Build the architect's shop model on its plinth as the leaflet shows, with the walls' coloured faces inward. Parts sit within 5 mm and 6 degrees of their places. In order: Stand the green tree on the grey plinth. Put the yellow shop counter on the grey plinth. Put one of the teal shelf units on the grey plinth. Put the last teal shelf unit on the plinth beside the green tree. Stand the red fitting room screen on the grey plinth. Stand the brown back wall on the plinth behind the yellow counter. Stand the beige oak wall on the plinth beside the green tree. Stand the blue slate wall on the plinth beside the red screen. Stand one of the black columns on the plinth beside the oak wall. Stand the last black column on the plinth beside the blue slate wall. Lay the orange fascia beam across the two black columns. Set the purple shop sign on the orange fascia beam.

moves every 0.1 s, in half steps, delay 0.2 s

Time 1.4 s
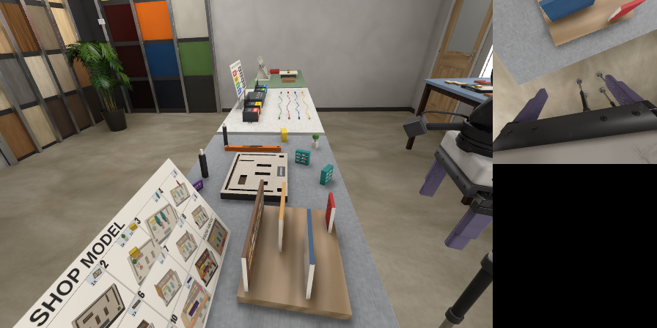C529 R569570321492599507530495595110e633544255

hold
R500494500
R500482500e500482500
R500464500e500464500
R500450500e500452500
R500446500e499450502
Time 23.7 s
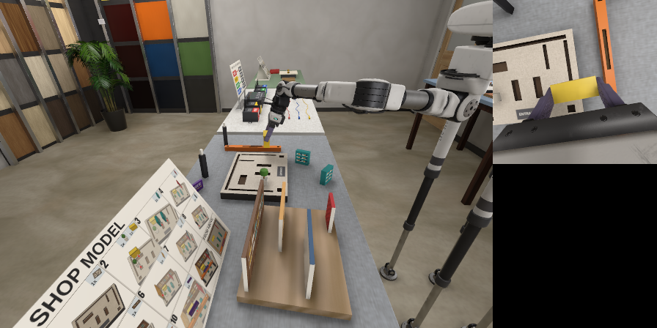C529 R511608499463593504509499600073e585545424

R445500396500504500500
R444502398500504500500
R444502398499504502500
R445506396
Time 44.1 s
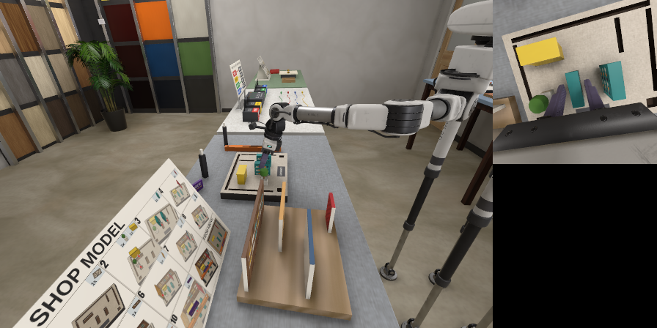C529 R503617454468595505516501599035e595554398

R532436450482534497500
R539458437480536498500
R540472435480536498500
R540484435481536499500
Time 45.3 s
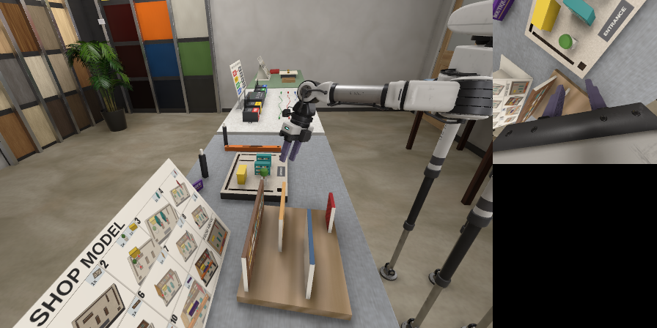C529 R524597422470595491577529557039e617538378

R537502443482534487500
R536502445481532485500
R536500445481532482500
R539500444479532481500
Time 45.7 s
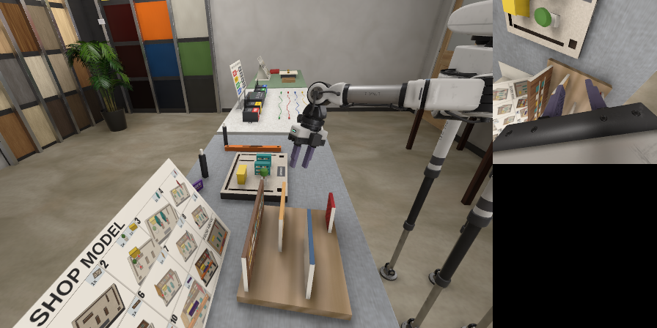C529 R532598411474596486590529533039e624536373

R540502442480530479500
R540504438480530479500
R539506437482530480500
R544514433482530480500
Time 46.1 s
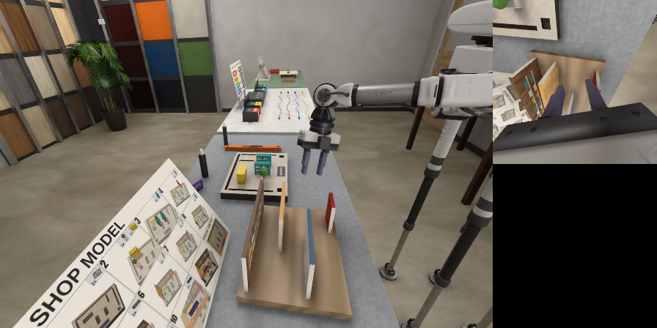C529 R540598399484596477598519508039e630534371

R543522435485530480500
R535530446489524485500
R522532464492518490500
R510522485496510495500
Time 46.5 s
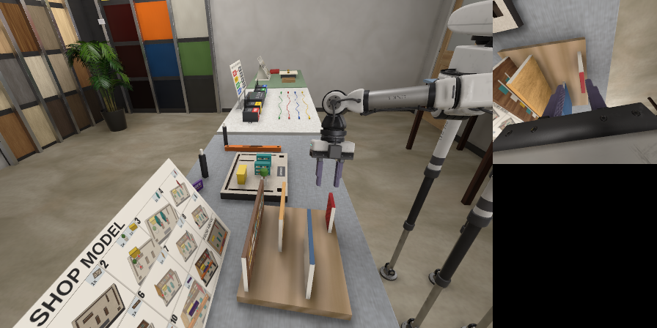C529 R548601386491594468599505486039e636532369

hold
R500502500
hold
hold
R497516493
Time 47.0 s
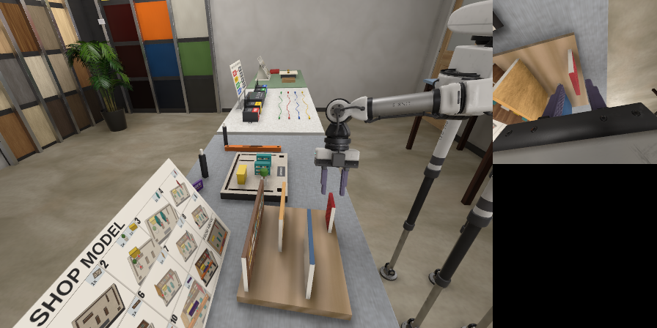C529 R550605383492594467598501480039e638533368

R495532487
R495544482
R495544482500500500468
R497538486
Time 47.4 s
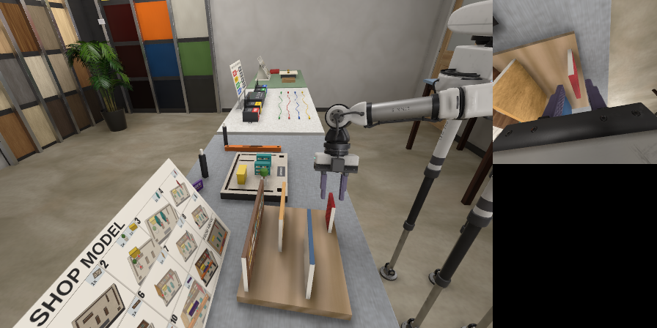C529 R550609381492594467598501480039e637535367

R497528491
R499516494
hold
hold
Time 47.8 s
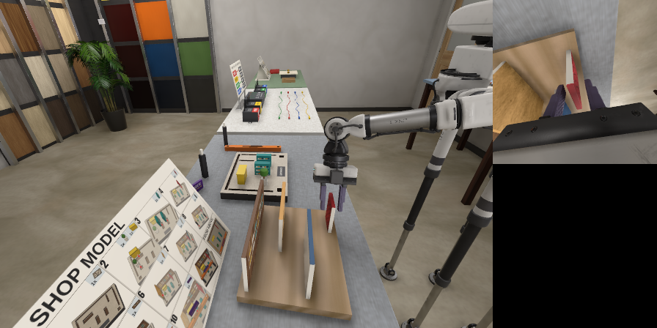C529 R549616378492594467598501480030e636539366

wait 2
R499498502500500500497
R499498502500500500497
R500500500500500500497
R500500500500500500497
R500500500500500500497
R500488500
R500468500
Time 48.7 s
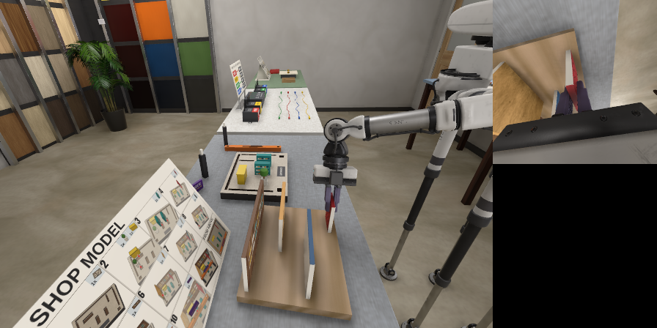C529 R549616378492594466598501480009e636539366

R498438503500504500500
R495412511500510500500e510468507
R483400527500518500500e502488504
R470406550500526500500e483494510
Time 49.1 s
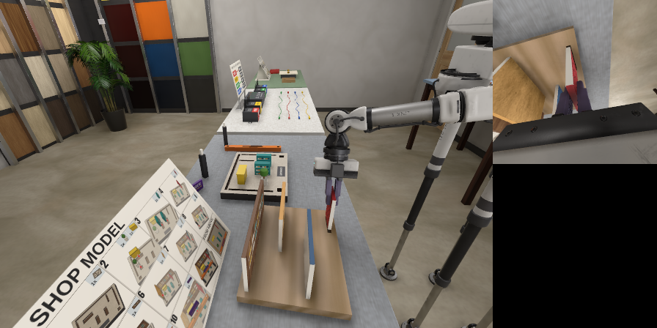C529 R549608379492594467598501478009e637536367

R455426571500532500500
R447444587500534500500
R442462598500536500500
R439476602500538500500
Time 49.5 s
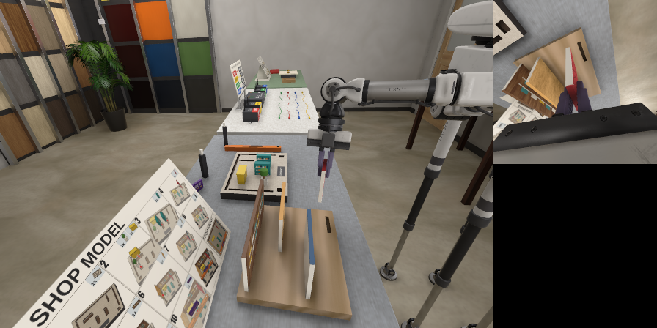C529 R542591390486594469592501461009e635533369

R438486603500540500500
R439494602500540500500
R441498600499540502500
R442500598499540502500
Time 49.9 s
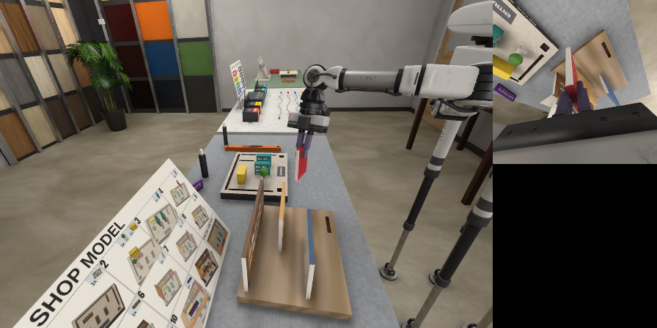C529 R530586411478594474578501437009e622532377

R442500598500542500500
R442500598500542500500
R443500599502540501500
R443500599502540501500
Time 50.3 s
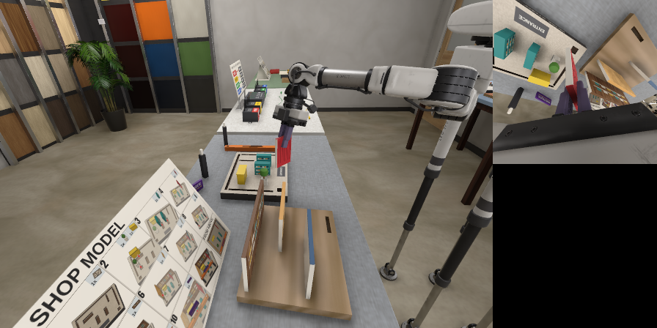C529 R518586431472594480557500418009e609534387

R442500601500542500500
R442502601499542502500
R440508604501540503500
R440514604502538501500
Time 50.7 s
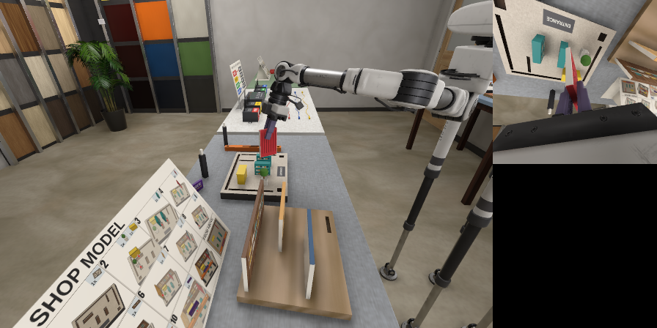C529 R506586451467594489531500405009e598537399

R441524603500538500500
R443534599500536500500
R449552588500532500500
R457572572502528501500
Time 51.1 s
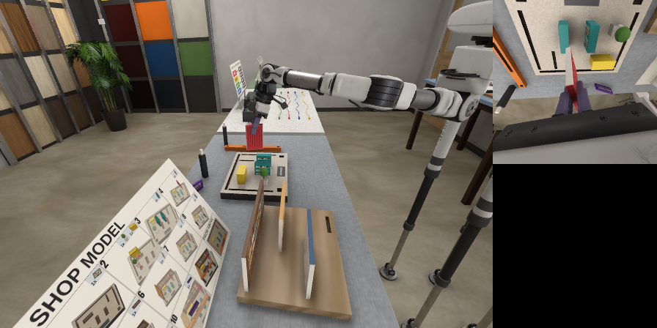C529 R494590472466594498505500400009e588542416

R471580548501522503500
R486570524501514503500
R495546507
R500524500500502500500
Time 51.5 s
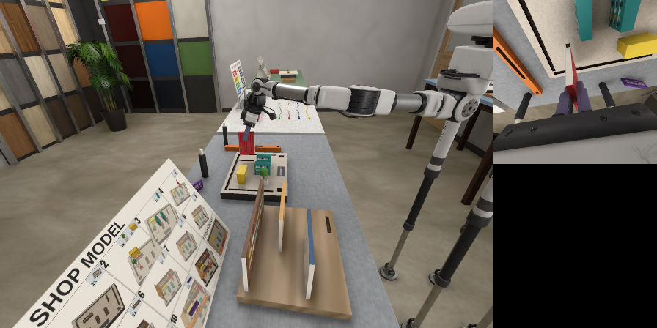C529 R487603485466594504486500401009e582551431

hold
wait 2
R498502499
R497504501
R497508501
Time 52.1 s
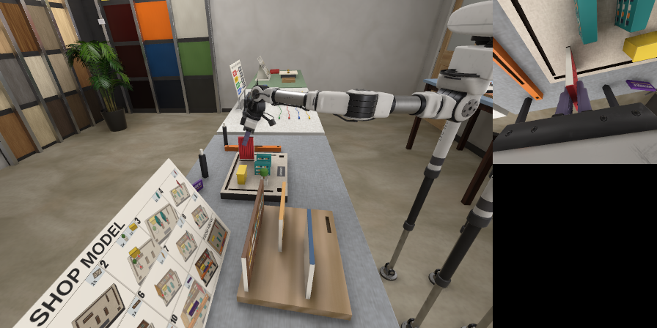C529 R486608486466594505485500401009e582554432

R499510502
R500510500
R500508500
R500510500
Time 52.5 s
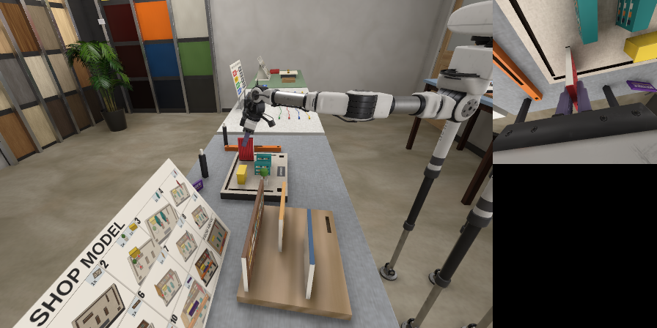C529 R486609485466594505485500401009e582555432

R500510500
R500512500
R500510500
R500510500
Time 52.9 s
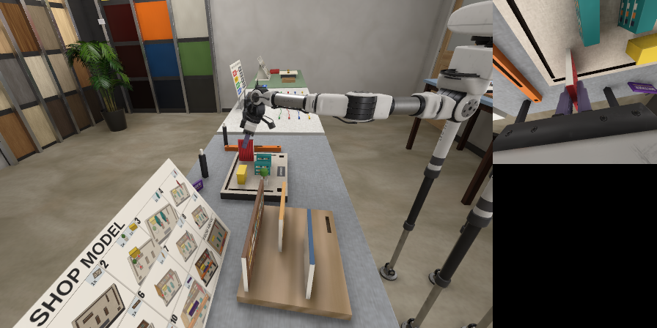C529 R486612486466594505485500401009e582556432

R500506500
hold
hold
hold
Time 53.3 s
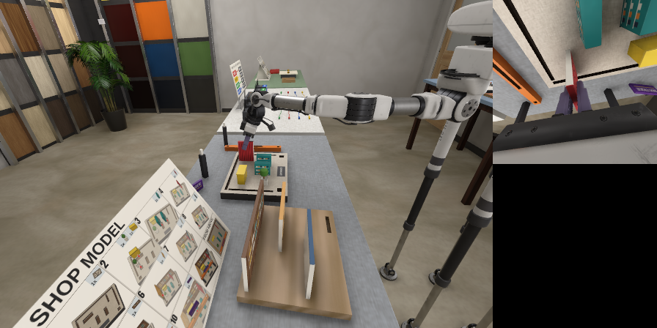C529 R486613486466594505485500401009e582557432

R500502500500500500514
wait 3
R500500500
hold
hold
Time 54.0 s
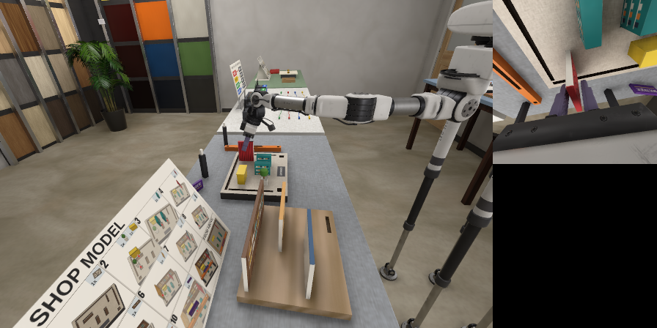C529 R486614485466594505485500401023e582557432

hold
hold
hold
R500474500
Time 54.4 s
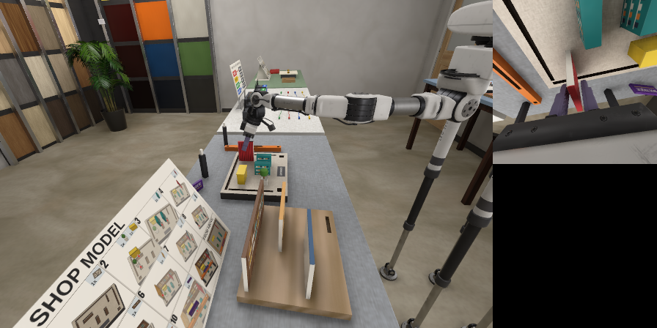C529 R486614485466594505485500401023e582557432

R501448498
R504416491502494501500
R507406476503488499500
R517416444506478499500
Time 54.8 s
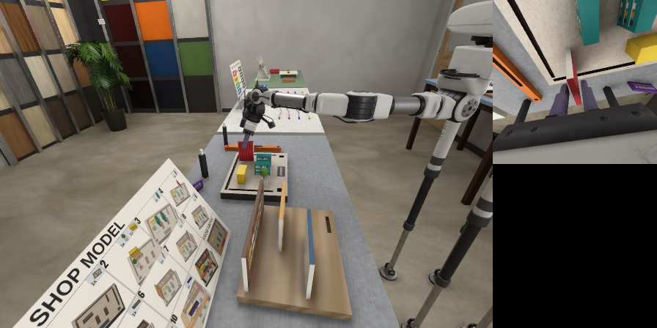C529 R486609485466594505485500401023e582555432

R526444413507470500500
R532472393509464501500
R535486390510462502500
R533496392510460500500
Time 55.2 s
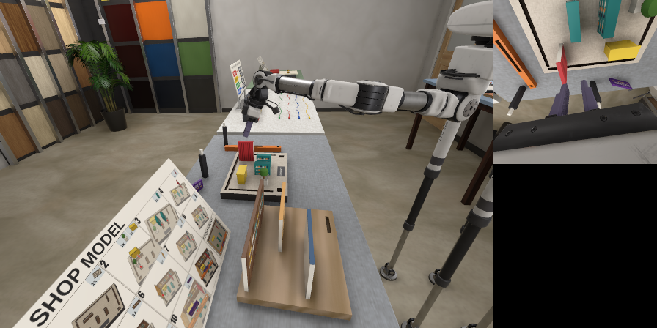C529 R489593475465593503499503400023e585546423

R534500395510460500500
R534502395510460500500e546502420
R535504390508460498500
R533510389507464500500
